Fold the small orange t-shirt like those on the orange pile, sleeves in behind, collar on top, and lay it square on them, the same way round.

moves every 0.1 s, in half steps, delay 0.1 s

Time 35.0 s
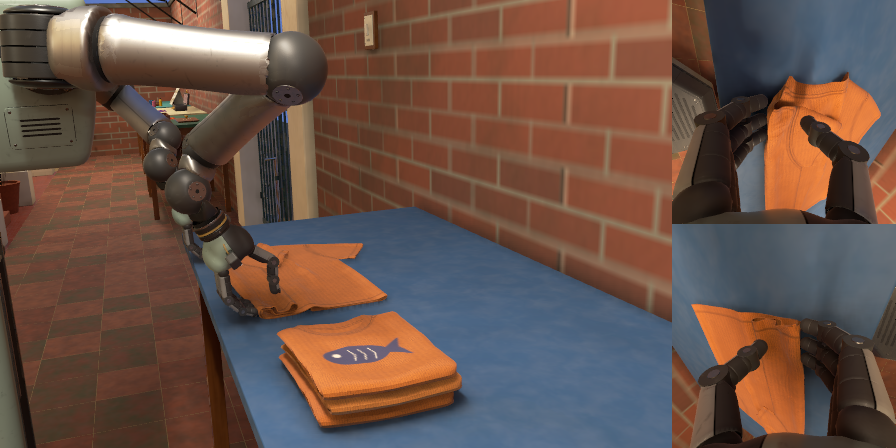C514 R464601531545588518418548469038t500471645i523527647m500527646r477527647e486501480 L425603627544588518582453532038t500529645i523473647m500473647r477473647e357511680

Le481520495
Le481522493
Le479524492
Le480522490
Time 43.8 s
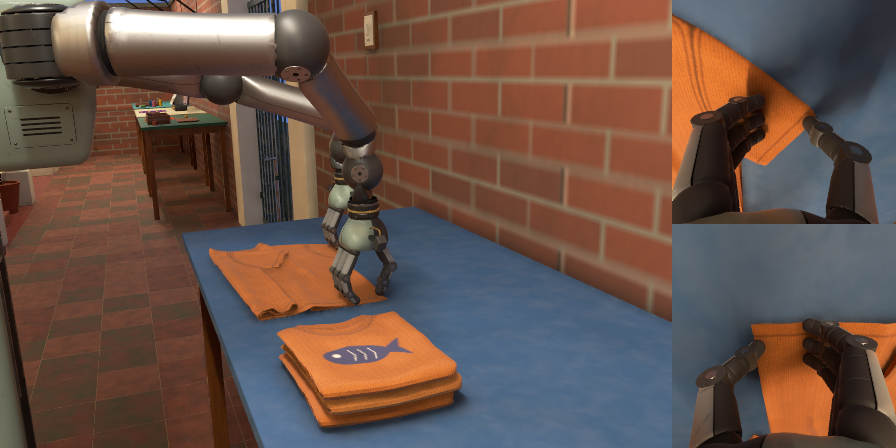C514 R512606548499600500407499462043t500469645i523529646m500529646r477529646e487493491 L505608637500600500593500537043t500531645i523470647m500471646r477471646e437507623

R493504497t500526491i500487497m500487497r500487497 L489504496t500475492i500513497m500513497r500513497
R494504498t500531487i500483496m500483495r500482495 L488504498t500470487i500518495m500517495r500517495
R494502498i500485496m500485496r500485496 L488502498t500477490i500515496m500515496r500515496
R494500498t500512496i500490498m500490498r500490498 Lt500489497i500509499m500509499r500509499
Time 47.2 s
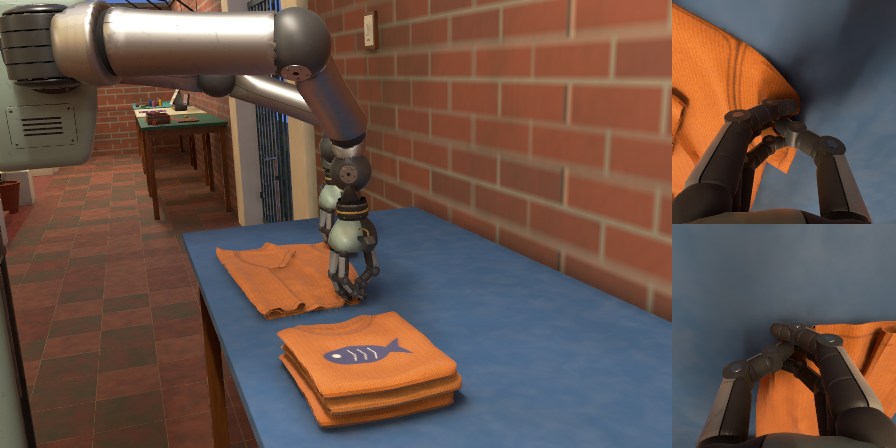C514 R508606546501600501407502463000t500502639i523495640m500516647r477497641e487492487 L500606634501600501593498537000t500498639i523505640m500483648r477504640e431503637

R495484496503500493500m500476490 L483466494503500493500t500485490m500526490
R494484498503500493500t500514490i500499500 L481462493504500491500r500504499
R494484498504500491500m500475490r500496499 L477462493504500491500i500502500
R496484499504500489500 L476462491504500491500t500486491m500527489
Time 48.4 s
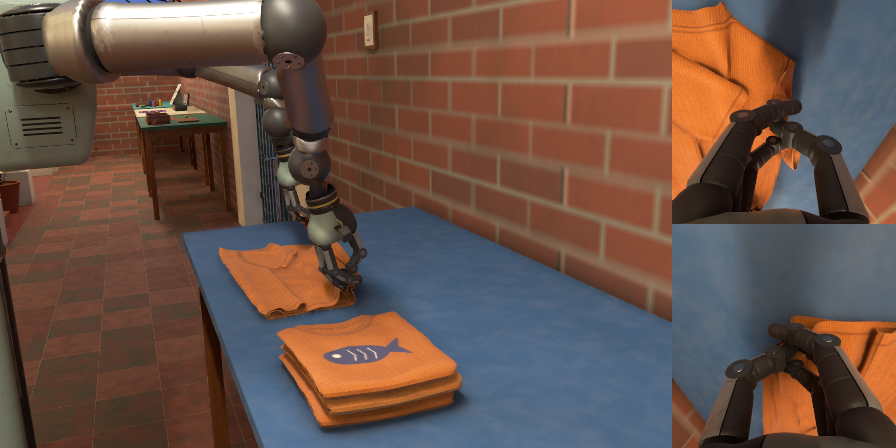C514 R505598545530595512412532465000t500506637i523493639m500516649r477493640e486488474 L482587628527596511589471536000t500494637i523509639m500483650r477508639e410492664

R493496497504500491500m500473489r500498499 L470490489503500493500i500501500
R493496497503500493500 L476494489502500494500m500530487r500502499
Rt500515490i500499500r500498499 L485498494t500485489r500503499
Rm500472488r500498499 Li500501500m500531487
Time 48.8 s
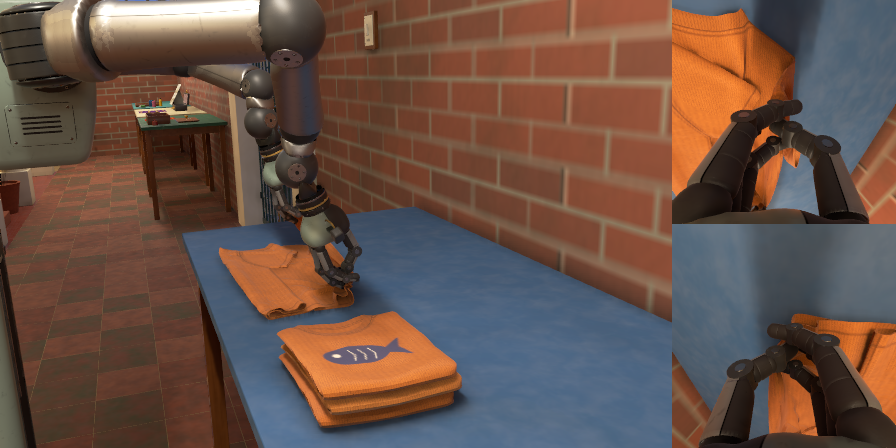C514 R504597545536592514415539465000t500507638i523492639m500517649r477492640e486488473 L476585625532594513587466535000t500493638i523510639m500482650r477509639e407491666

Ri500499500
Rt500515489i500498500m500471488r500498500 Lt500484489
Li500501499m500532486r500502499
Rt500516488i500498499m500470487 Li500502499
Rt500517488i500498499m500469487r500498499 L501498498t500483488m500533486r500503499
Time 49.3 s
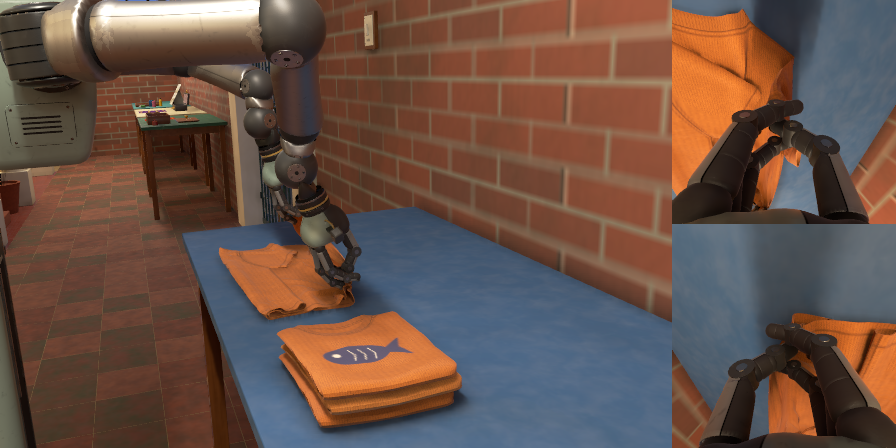C514 R504597545536592514415539465000t500507639i523490640m500518650r477490640e486488472 L476585625532594513587466535000t500493639i523511639m500481650r477510639e407491666

Rm500468487r500497499 L503498499i500502500m500534486
Rt500518487i500498500 Lt500482487m500535486r500503499
Rm500466486r500497499
Rt500519486 Lt500481486i500502500m500536485r500502500
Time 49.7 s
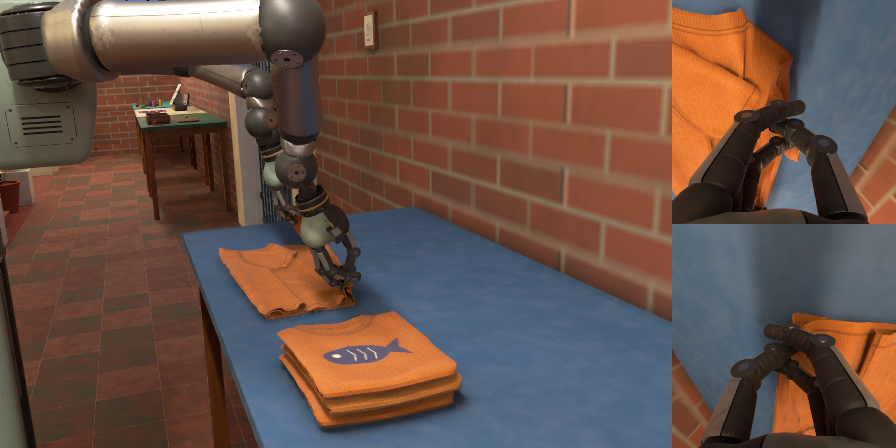C514 R504597545536592514415539465000t500507640i523488639m500519651r477488639e486488472 L477585625531594513587466535000t500493640i523513639m500481651r477512639e407491666

Ri500499500 Lr500502500
Rt500519485m500465485r500499500 Lt500481485
Li500501499m500537484
Ri500499499
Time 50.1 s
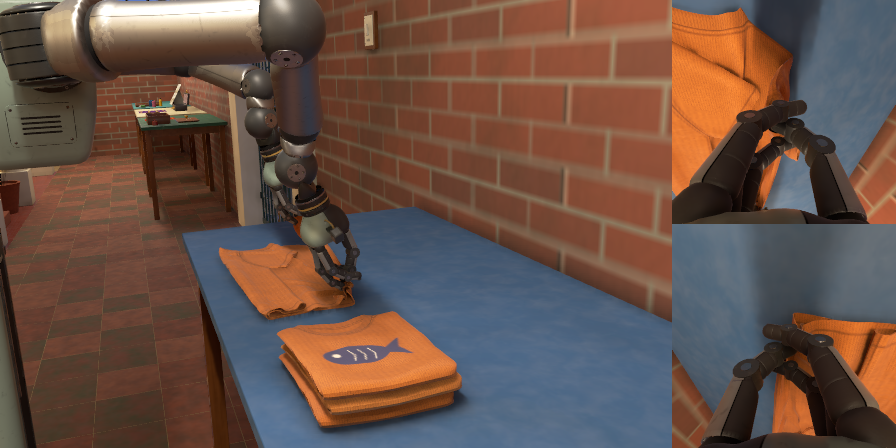C514 R504597545536592514415539465000t500507641i523487639m500519651r477487639e486488472 L477585625532594513587466535000t500493640i523514639m500480652r477514639e407491666

hold
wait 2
Rt500519484
hold
hold
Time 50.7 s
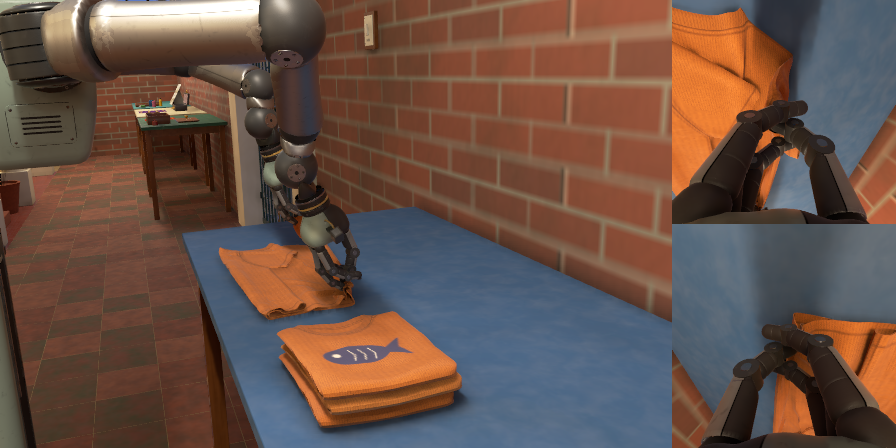C514 R504597545536592514415539465000t500507641i523487638m500519651r477486639e486488472 L477585625532594513587466535000t500493641i523515638m500480652r477514639e407491666

hold
hold
hold
R496498499501500498500 L493498497501500498500
R494498498502500494500 L485500494501500496500
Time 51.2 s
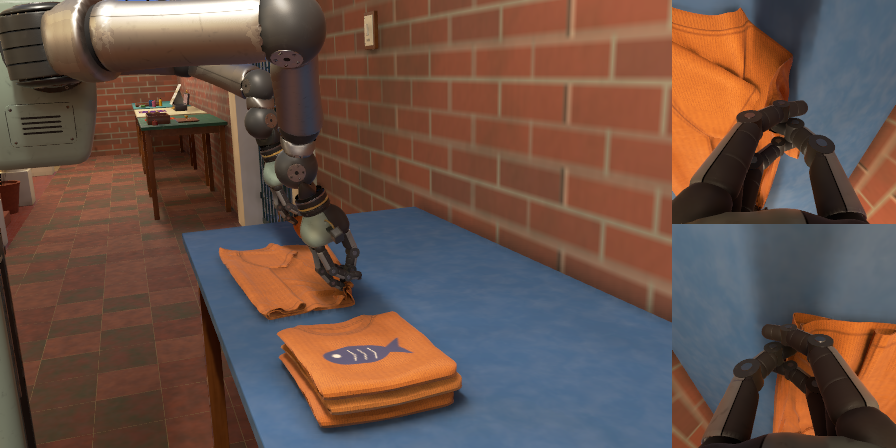C514 R504597545536592514415539465000t500507641i523487638m500519651r477486639e486488472 L477585625532594513587466535000t500493640i523515638m500480652r477514639e407491666

R493500497503500493500 L479502492502500494500
R491500496504500491500 L476502489502500494500
R491500496504500489500 L472504489503500493500
R489502496507500488500 L468508488504500491500
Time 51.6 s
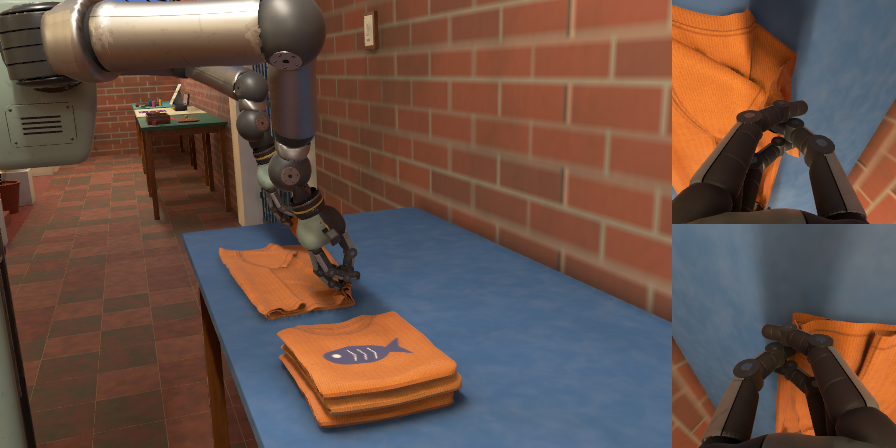C514 R503597544540590516417544466000t500508641i523487638m500520651r477486639e486489471 L473586624535593514586463534000t500493641i523515638m500480652r477514639e405492667

R489502496507500488500 L464510487504500491500
R487502495505500487500e497526486 L463512486504500491500
R489500496506500485500e496530483 L464514487504500491500e496510500
R487502495506500483500e496530483 L464518487505500491500
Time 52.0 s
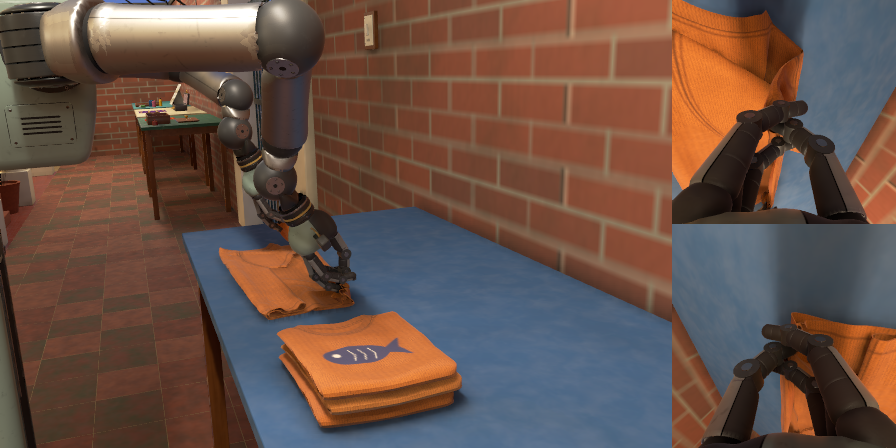C514 R502598544547586520420551468000t500507641i523487638m500519651r477486639e485492469 L467587621540590516584457534000t500492640i523515638m500480652r477514639e403495669

R489502494506500483500 L467520485505500491500
R488504493508500486500 L467522485504500491500
R487506495507500488500 L469526486504500491500
R488504498505500487500e495522490 L470526489503500493500
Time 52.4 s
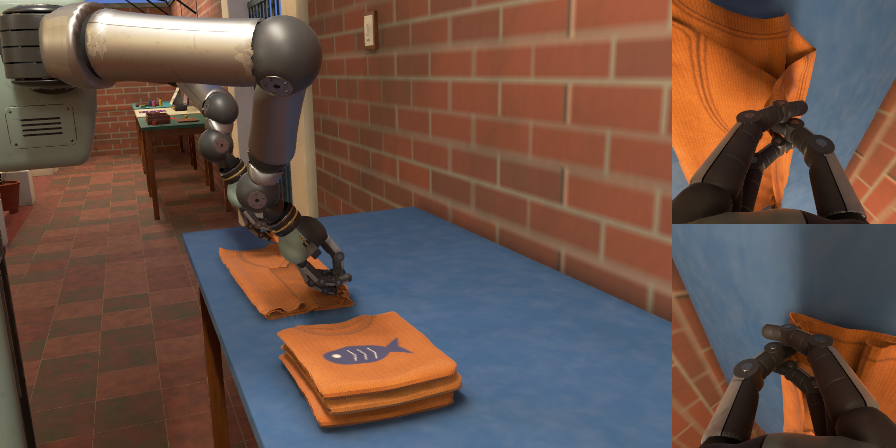C514 R499599543558578524428563471000t500507641i523487638m500519651r477486639e484497465 L459592618547586519580450532000t500493640i523515638m500480652r477514639e403498669

R490504498505500487500e493522489 L474526490502500494500
R493504497504500489500e496512492 L479522492502500494500
R493502497503500493500e499506497 L484518492
R494500498502500494500e497504501 L485514494501500496500
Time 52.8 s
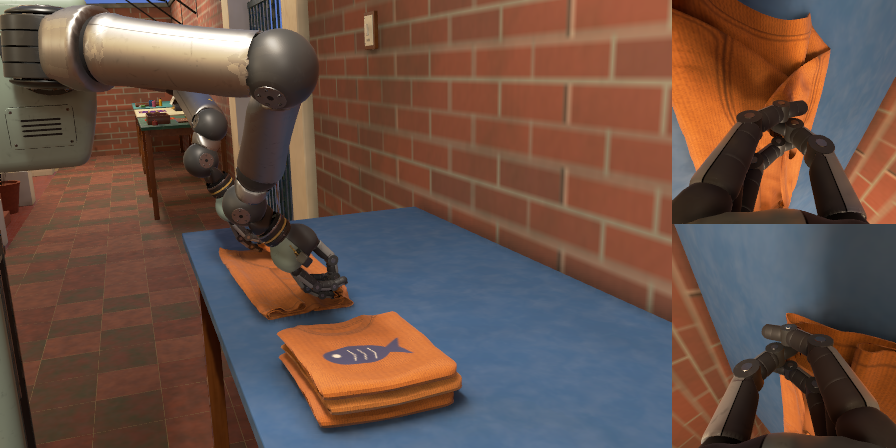C514 R498600542565572526434570473000t500508641i523487638m500520651r477486639e483501463 L454598616551584521577445531000t500493641i523515638m500480652r477514639e402504668

R496500499t500519485e500502500 L491508496
hold
hold
hold
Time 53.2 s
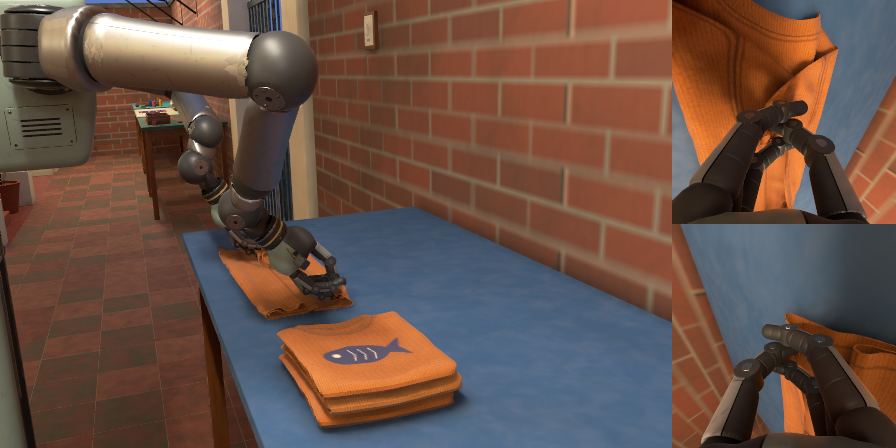C514 R497600542566570527435572474000t500507641i523487638m500519651r477486639e483501463 L452600616552583521576444531000t500492640i523515638m500480652r477514639e401506668

hold
hold
hold
R494500498 L494498498
R491500496 L493500497
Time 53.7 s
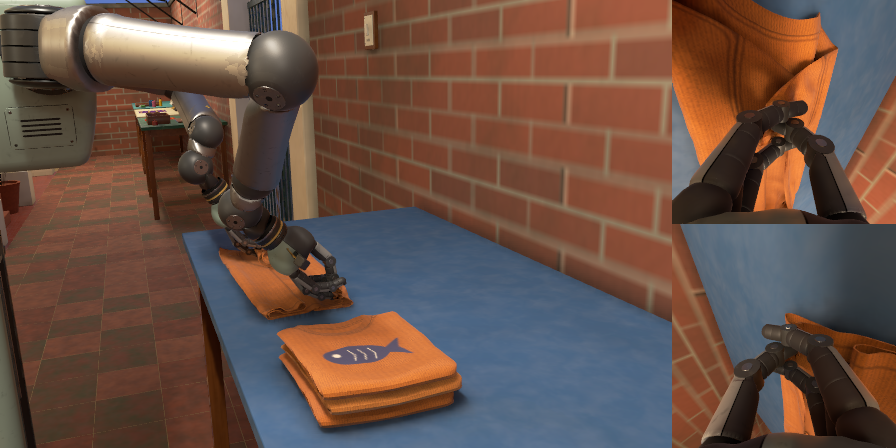C514 R497600542566570527435572474000t500508641i523487638m500520652r477486639e483501463 L453600616552583521577444531000t500493641i523515638m500480652r477514639e401506668

R488500493t500518484 L489502496
R486500492 L488504493
R486500492 L486504492
R484502492 L485504494
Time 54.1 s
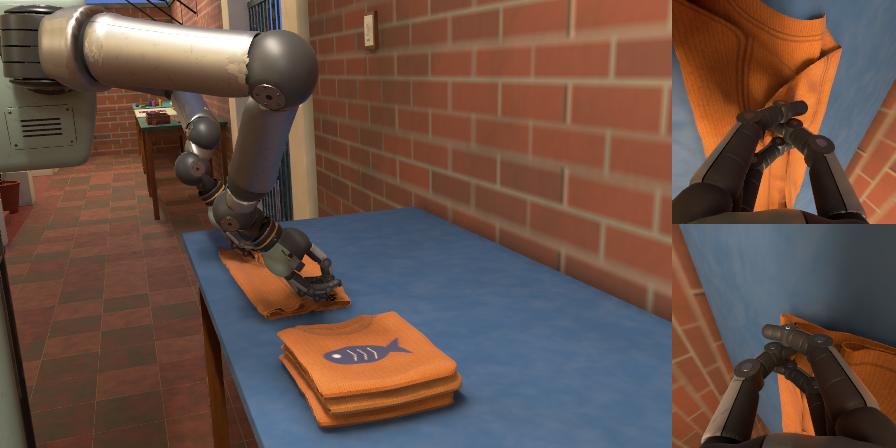C514 R495601541566570527435572474000t500507641i523487638m500520651r477486639e483501463 L451601615552583521576444531000t500492640i523515638m500480652r477514639e402507668

R488502493 L487504495
R489500494 L491502496
hold
hold
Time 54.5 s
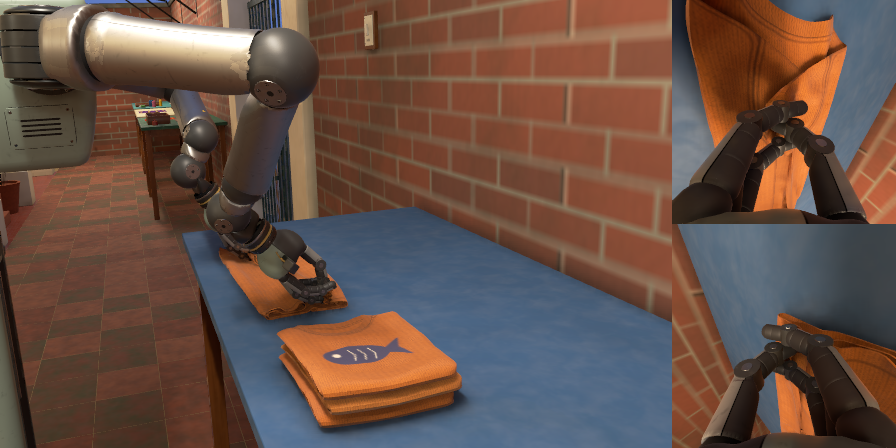C514 R492601540566570527435572474000t500508641i523487638m500520652r477486639e483500464 L449602614552583521576444531000t500493640i523515638m500480652r477514639e401508668

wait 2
R498500499t500518485m500467486 Lt500481486m500534486
Rt500510491i500505503m500470488r500505503 L496498499t500489491i500494503m500531487r500495502
Rt500492501i500516506m500482492r500516506 Lt500505500i500483507m500519492r500484506
R496498499t500483504i500521508m500490495r500521507 Lt500518504i500479507m500511494r500477507
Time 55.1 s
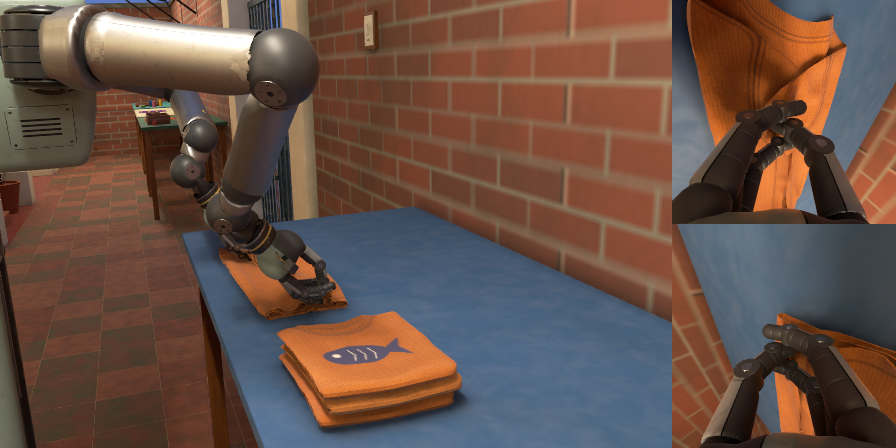C514 R492601540566570527435572474000t500507641i523489640m500519651r477489640e483500464 L448602614552583521577444531000t500493641i523512639m500480652r477512640e401508668

Rt500480505i500519506r500519506 Lt500519504i500480506m500509494r500480506
Rt500471507i500504502m500489495r500503502 Lt500518503m500508494
Rt500454504i500489497m500484495r500488497 Lt500513501m500506496
Rt500490501i500500501m500498500r500501500 Lt500505500
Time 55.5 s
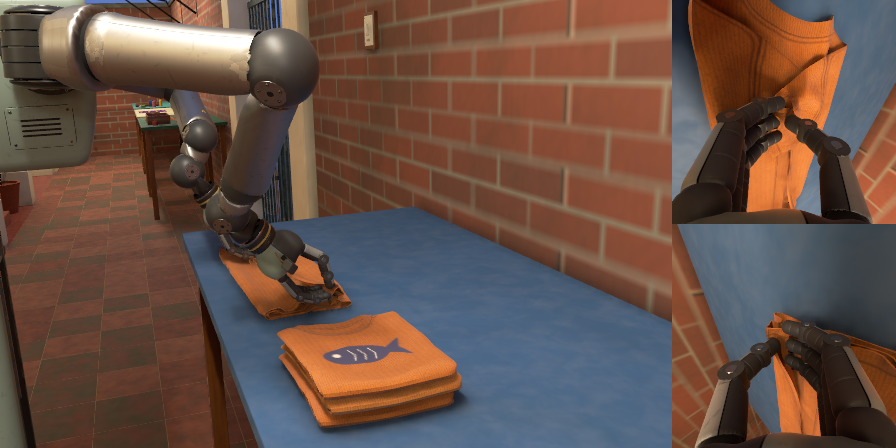C514 R492601539566570527435572474009t500482648i523506646m500508646r477505646e483500464 L448602614552583521576444531004t500512645i523491646m500490646r477491646e401508668

Rt500513496i500507501m500505501r500508501 Lt500499500
Rm500509502 Lt500499500i500501500m500498501r500501500
Lt500494498i500503499m500499501r500503499
Lt500489496i500506498m500502500r500506498
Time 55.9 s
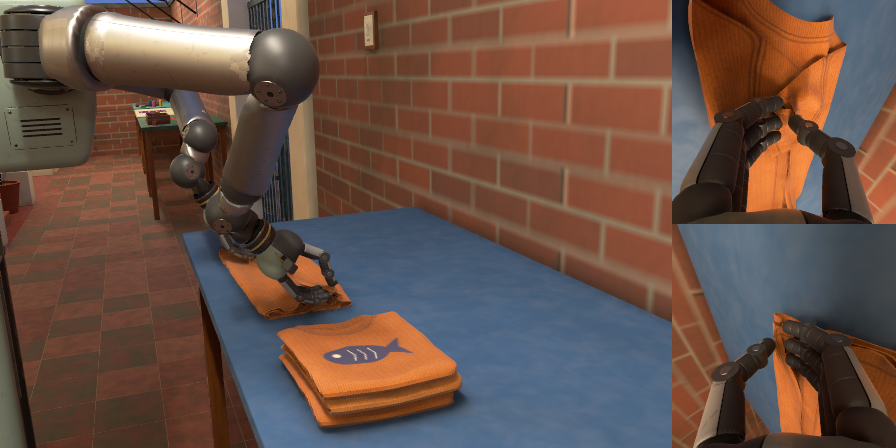C514 R492601539566570527435572474008t500483647i523509646m500509646r477509646e483500464 L448602614552583521576444531006t500514645i523490647m500491645r477491646e401508668

Rt500502499i500503500m500502500r500503500 Lt500489495i500506498m500504499r500506498
Rt500499499i500503500m500503500r500503500 Lt500494498i500502499m500502499r500502499
Lt500502501i500496501m500499500r500495501
Lt500506503i500492502m500497501r500491502
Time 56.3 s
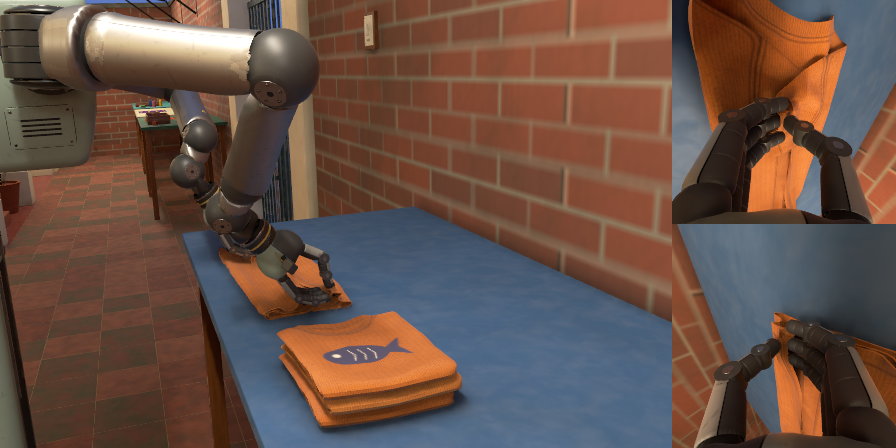C514 R492601539566570527435572474007t500487645i523511646m500511646r477512646e483500464 L448602614552583521576444531000t500508642i523495645m500490646r477496645e401508668

Rt500499500 Lt500507503
Lt500506502
Rt500498500i500502500m500502500r500502500 Lt500503500
Rt500497500i500503500r500503500 L496496499t500504500i500496500m500497500r500496500
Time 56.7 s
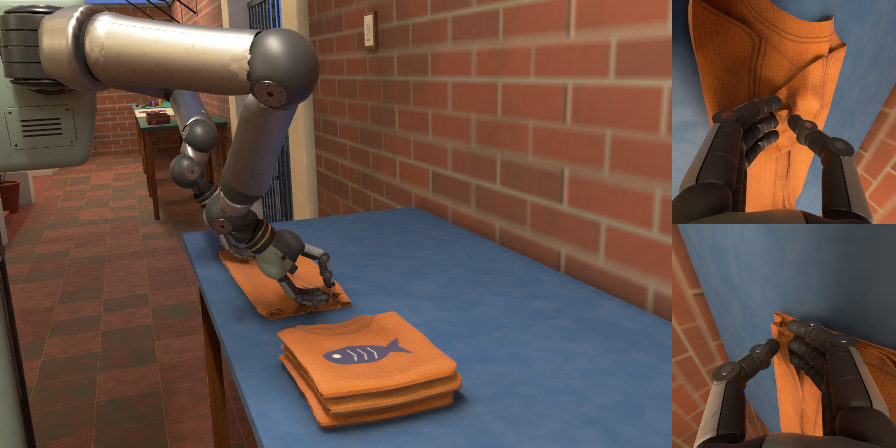C514 R492601539566570527435572474010t500486645i523513646m500513646r477513647e483500464 L448602614552583521576444531009t500514645i523488647m500487647r477488647e401508668

R496498499m500502500 Lr500497500
hold
Rt500498500i500502500m500502500r500502500
Rt500497500i500503500m500503500r500503500 Lt500503500i500497500m500497500r500497500
R498498499r500502500
L497498497
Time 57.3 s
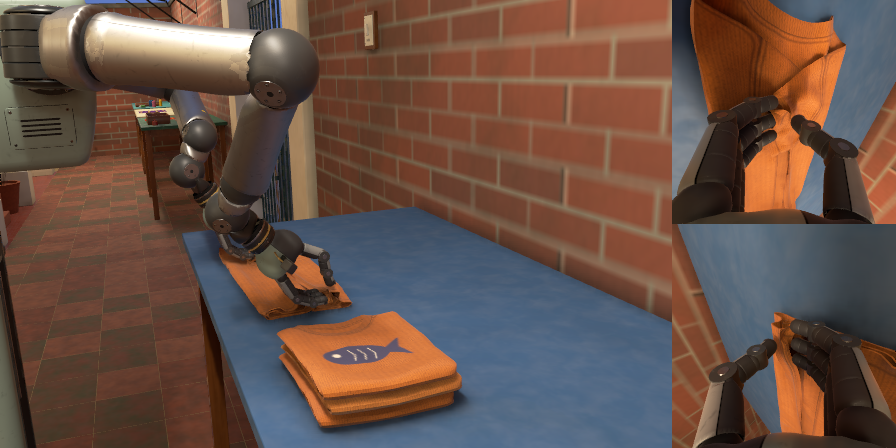C514 R492601539566570527435572474017t500482645i523517646m500516646r477517647e483500464 L448601614552583521576444531016t500518645i523484647m500484647r477485646e401508668

Rt500498500i500501500m500502500r500501500
R497498497t500497500i500502500m500503500r500503500 Lt500503500i500497500m500497500r500496500
Ri500502500 Lr500497500
hold
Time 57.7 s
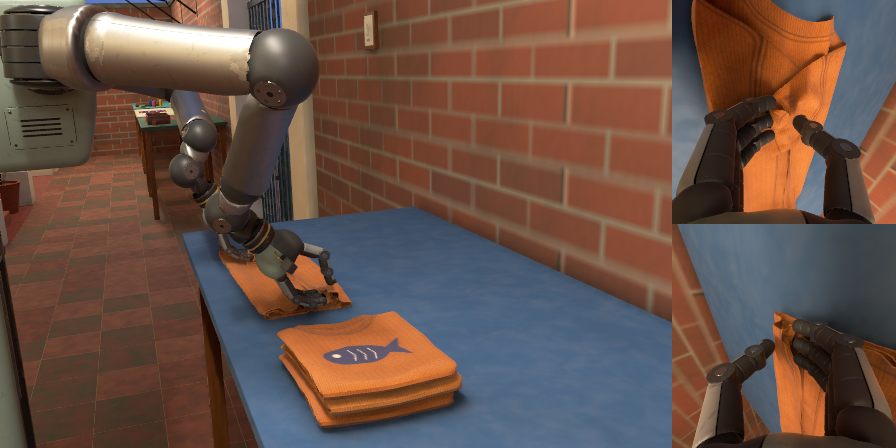C514 R492601539566570527435572474022t500480645i523519647m500519647r477519647e483500464 L448601614552583521576444531021t500520645i523482647m500481647r477482646e402508667

R497498501i500502500m500501500
Rt500497500i500503500m500503500r500503500 Lt500503500i500497500m500497500r500497500
R496498499 L496498499
Rm500502500
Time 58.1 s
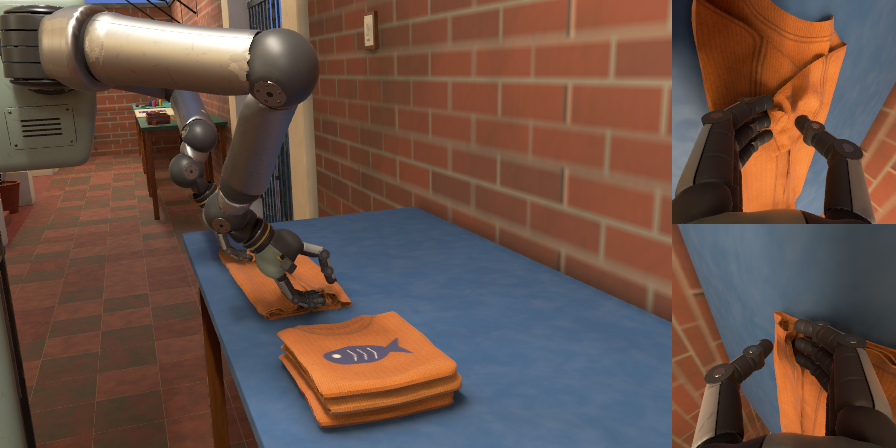C514 R492601539566570527435572474026t500477645i523521647m500521647r477521647e483501463 L448601614552583521576444531026t500522645i523479647m500479647r477480646e402508667

Ri500501500
Rt500497500i500503500m500503500r500503500 Lt500503500i500497500m500498500r500497500
R498498499 Lr500497500
Rm500502500
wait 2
Rt500498500i500502500m500501500r500502500 Lt500501500m500499500r500499500
R496498499t500497500i500503500m500503500r500503500 Lt500503500i500498500m500497500r500497500
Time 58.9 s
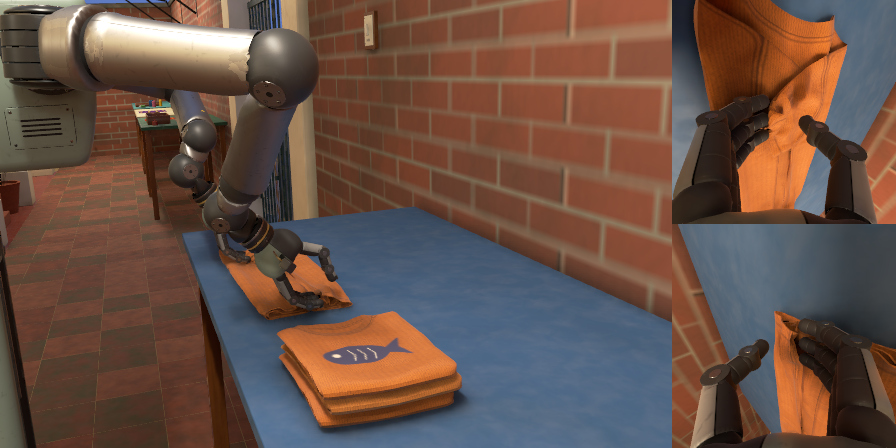C514 R491601539566570527435572474035t500473645i523525647m500525647r477525647e483501463 L448601614552583521576444531034t500527645i523474647m500475647r477475646e402508667

L496496499
Rm500502500 Li500498500
hold
hold
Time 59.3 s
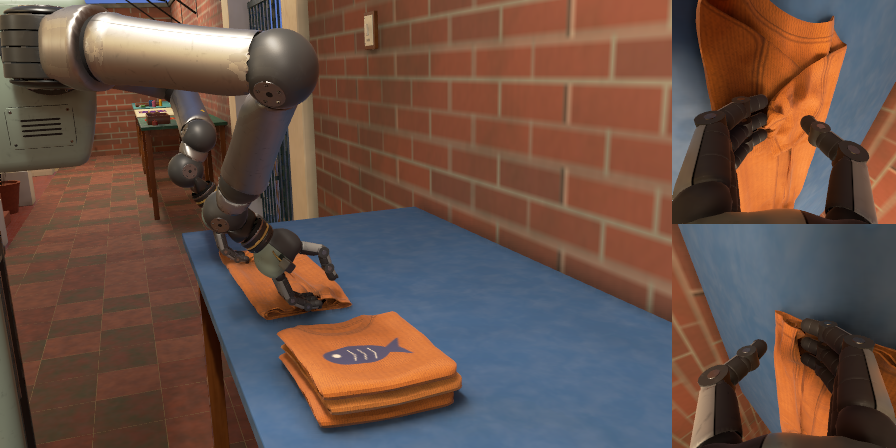C514 R491601539566570527435572474040t500470645i523528647m500528647r477527647e483501463 L447601614552583521577444531039t500529645i523472647m500472647r477472646e402508667

R499498497
R496490499 L496490499
R494482498 L493480497
R491474496 L490470498
R488468498502500501500t500499500i500501500m500501500r500501500 L489466500t500501500i500499500m500499500r500499500e518470492
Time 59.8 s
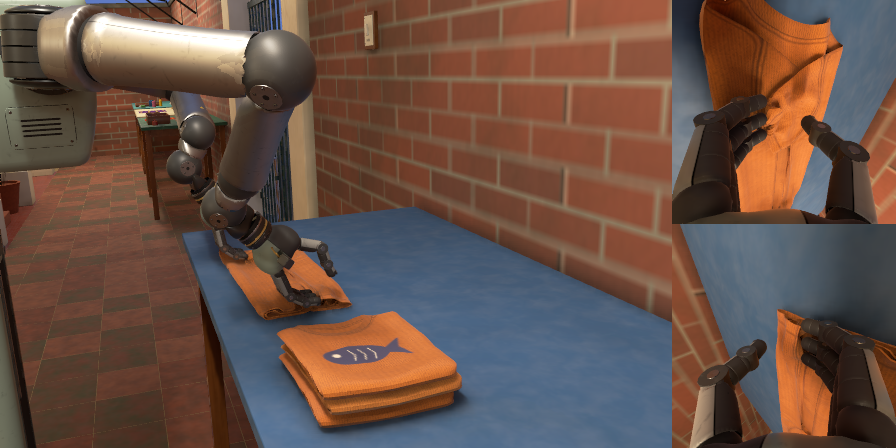C514 R491598539566570527435571474040t500470645i523528647m500528647r477528647e482501461 L447599613552583521577444531040t500530645i523472647m500472647r477472646e402508667

R485468499501502503500 L490466503501502503500e520456493
R487470500500502506500e470568461 L494468504502504505500e514454497
R491470495500504506500t500499500i500501500m500502500r500502500e474568484 L494472504500504506500i500499500r500499500e506456502
R494472500500504506500t500498500i500502500e486556508 L496476505500504506500t500502500i500498500m500498500r500498500
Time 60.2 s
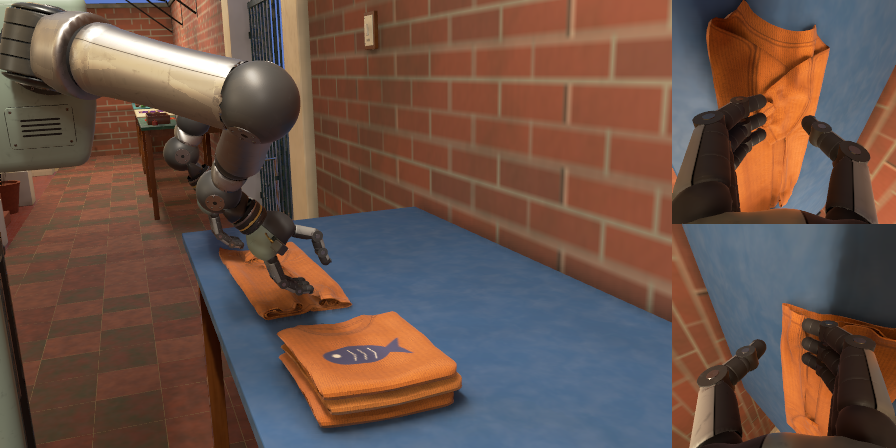C514 R488593538564572526433569475042t500470645i523529647m500529647r477529647e477510452 L445592614551583520578445530041t500530645i523472647m500471647r477472647e405500667

R493480502499504508500e494546521 L495482507500504506500
R495482502499504508500e501530530 L495484507500504506500
R489482511502502507500e527474548 L497482507500504506500
R488482510501502509500e548406565 L498482506500504506500
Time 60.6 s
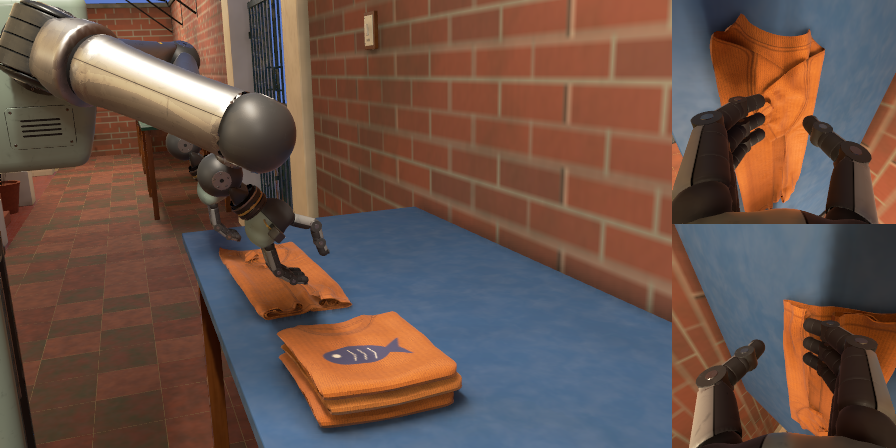C514 R486588539560576525427565477045t500468645i523531647m500530647r477530647e475520454 L445588616548586518582449527044t500532645i523470647m500470647r477470647e404494668

R495480492496506509500t500499500i500501500m500502500r500502500e548370565 L497480507499506508500t500501500i500499500r500499500
R493468485494512515500t500498500i500502500e533382553 L495470519500508513500t500502500i500498500m500498500r500498500
R483458494496514522500i500501500e516406536 L492462527500512517500t500501500i500499500m500499500r500499500
R475454503497512525500t500497500i500503500m500503500r500503500e508420524 L494458534500512517500t500503500i500497500m500497500r500497500
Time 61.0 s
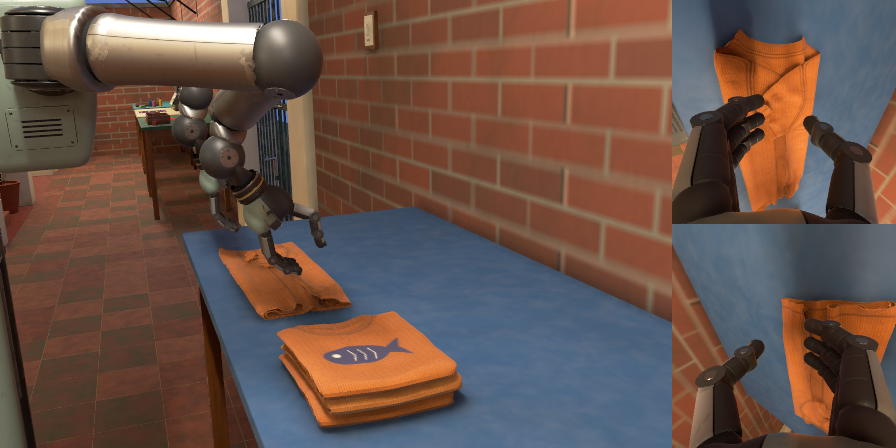C514 R485582538554582521420557481047t500467645i523532647m500532647r477531647e484498467 L444583619541590516587456522046t500533645i523469647m500469647r477469647e399489672

R474458505498512523500t500498500i500501500m500501500r500501500e503430520 L495460537498512516500t500501500i500499500m500499499r500499500
R476462506499510521500t500497500i500503500m500503500r500503500e498434516 L497466535499510515500t500504500i500496500m500496499r500496500
R478466507497508518500t500498500i500501500m500501500r500501500e496440511 L499472532500508513500t500501500i500499500m500499500r500499500
R483474506499506515500t500497500i500503500m500503500r500503500e495456509 L500478528500508511500t500504500i500497500m500497500r500497500
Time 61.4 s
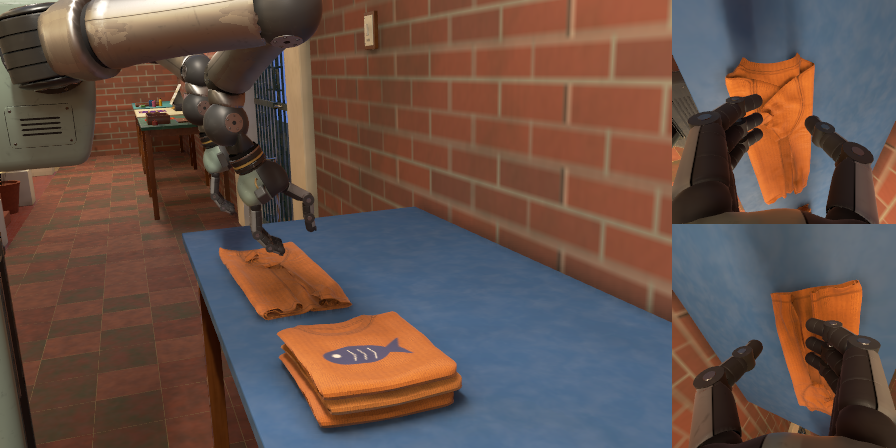C514 R480574539543589517412545487050t500465645i523533647m500533647r477533647e485481471 L443576626533594512593465516049t500534645i523467647m500467647r477467646e387483677

R485482505500506511500e496470505 L500482522499506508500
R491490501e497482501
L499496502
hold
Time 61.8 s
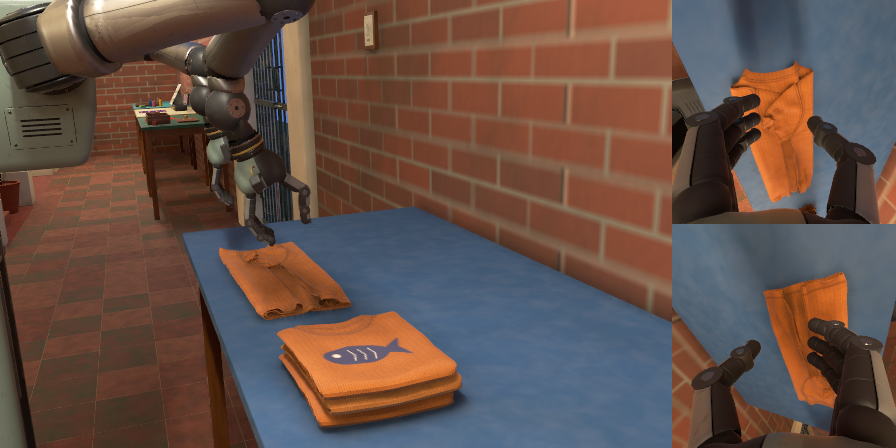C514 R477570541536592515408538490055t500463645i523535647m500536647r477535647e484474473 L444573631528596511595471512055t500537645i523465647m500465647r477465646e382481678

hold
hold
hold
R503500499499496502500e498496489 L496500492499496502500
R508500501497492503500e496492488 L497500486499492502500e524484492
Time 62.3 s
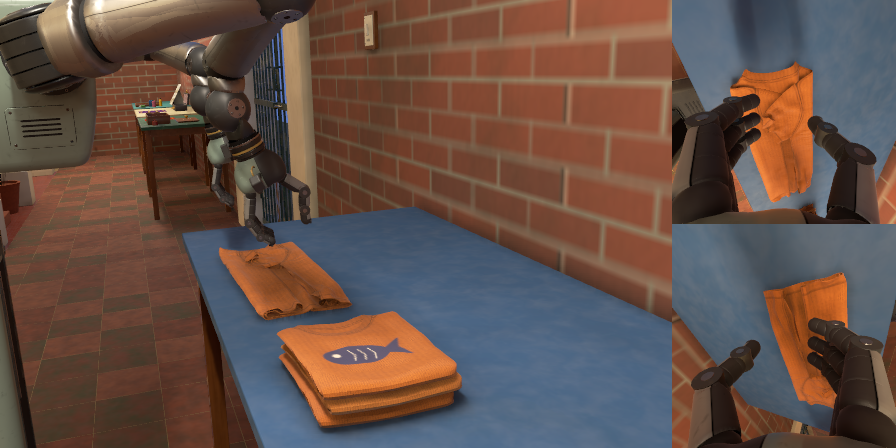C514 R477570541536592515408538490056t500463645i523536647m500536647r477536647e484474473 L444573631528596511595471512055t500538645i523465647m500464647r477464646e382481678

R513500500497488503500e497496486 L500498478499490502500e533478485
R512502502497486503500 L498498476497488503500e534482483
R514502503496486505500 L497500473496486505500e534484483
R516502504496484505500 L498498471497484503500
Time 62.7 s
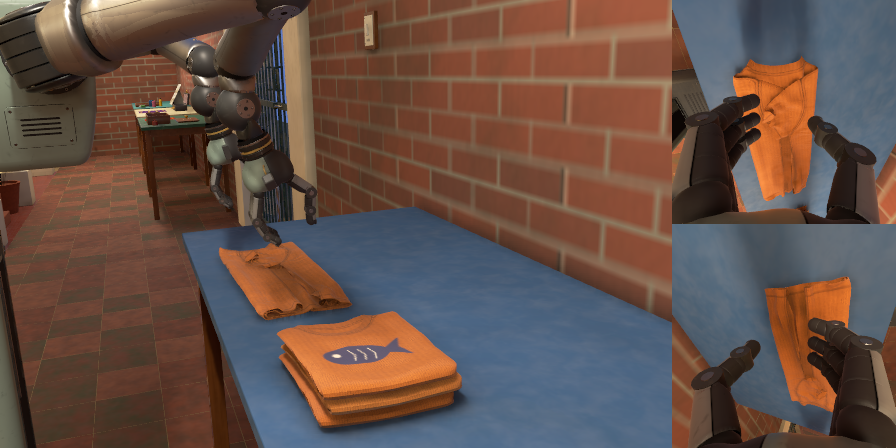C514 R480571541532593515408535480056t500463645i523536647m500536647r477536647e484473470 L443573626524596511594474521055t500538645i523464647m500464647r477464646e388477675

R518502504493482506500 L497498469497482503500e541484477
R518504504493480506500 L496500464494480504500e542476473
R519506505493478506500 L499500463494478504500e543478471
R522506504493478506500 L500500460494476504500
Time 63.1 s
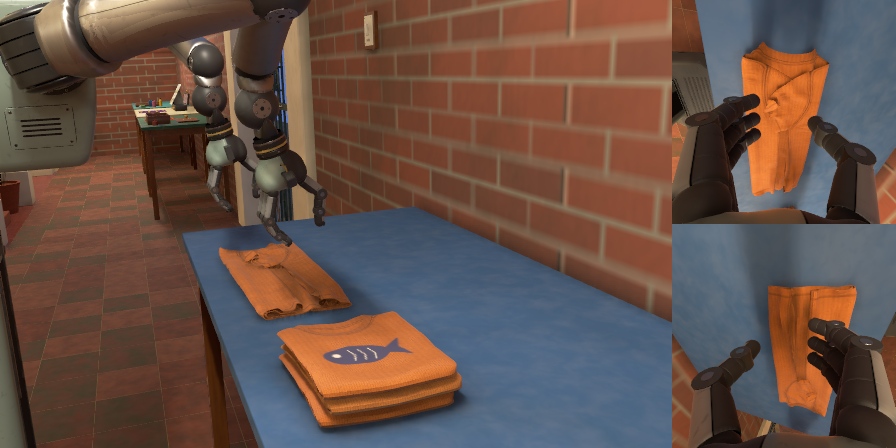C514 R484572542526596514411529466056t500463645i523536647m500536647r477536647e483474467 L443573619520597511591478535055t500538645i523464647m500464647r477464646e397473671

R522506504493476506500 L500500455493474506500
R521506506491474507500 L501502453493474506500e548488463
R521506508491472507500 L501502451493474506500e545476459
R521506508491472507500 L501502451493472506500e543486460
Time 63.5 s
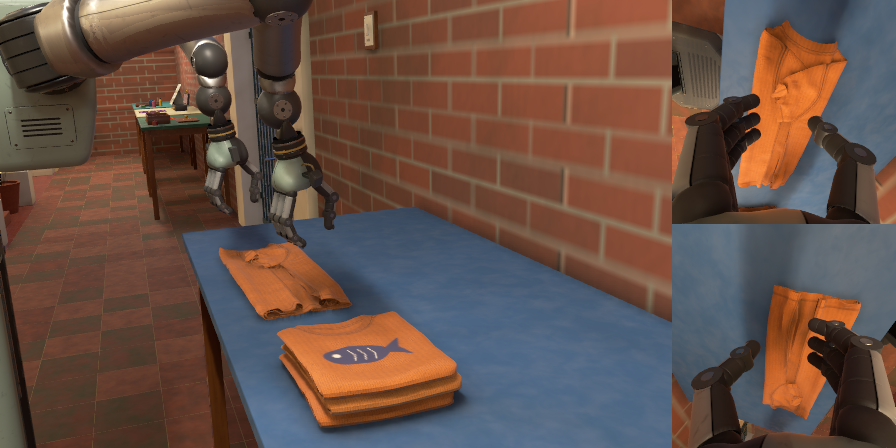C514 R489574544518598512417522448056t500463645i523536647m500536647r477536647e483474467 L443574610514599510583483553055t500538645i523464647m500464647r477464646e407470664

R521508506490470509500 L502502449493470506500
R521510506490470509500 L505504446492470505500
R518512504490470509500 L508506445491468507500
R515510506490468509500 L508506443491468507500
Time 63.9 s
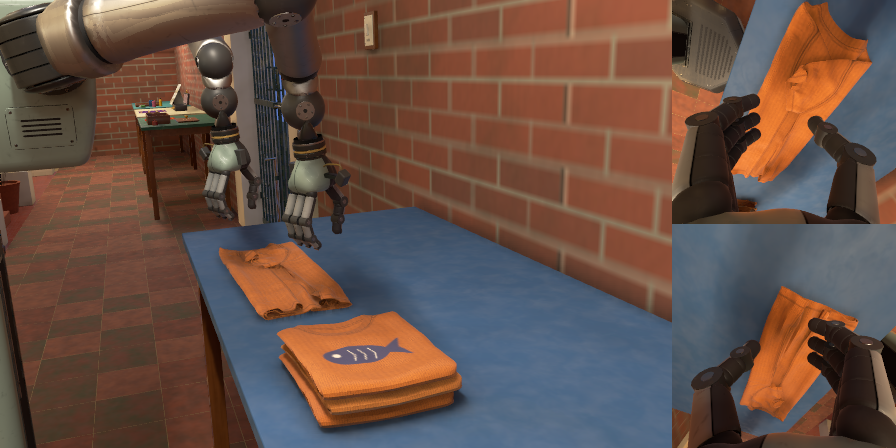C514 R494576545509599508430512430056t500463645i523536647m500536647r477536647e484475471 L444575598507600506570491571055t500538645i523464647m500464647r477464646e416469655

R513510505488466508500 L511504442491468507500
R511510504488466508500 L511506442492466505500
R507510505493468506500e503496533 L514506441494466504500
R505512504497468503500 L517508438497468503500
